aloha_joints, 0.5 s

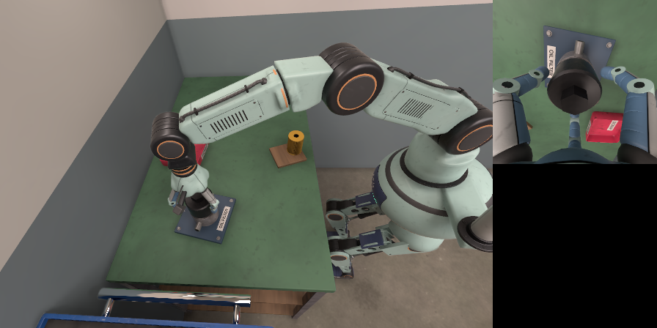R joints -21 48 50 -3 73 46, 598 236 104, 0 0 -100, 91 -41 0, 88, tips 0 -52 146, 45 26 147, -45 26 147. Torso joints 227. Base. Camera 371 524 671, 17 -60 -78, -98 -19 -6
[-0.369, 0.836, 0.873, -0.060, 1.276, 0.805, 0.62, 0.000, -0.052, 0.146, 0.045, 0.026, 0.147, -0.045, 0.026, 0.147, 0.227, 0.000, 0.000, 0.000]

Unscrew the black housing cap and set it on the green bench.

[-0.369, 0.831, 0.882, -0.057, 1.268, 1.847, 0.62, 0.000, -0.052, 0.146, 0.044, 0.026, 0.147, -0.045, 0.026, 0.147, 0.227, 0.000, 0.000, 0.000]
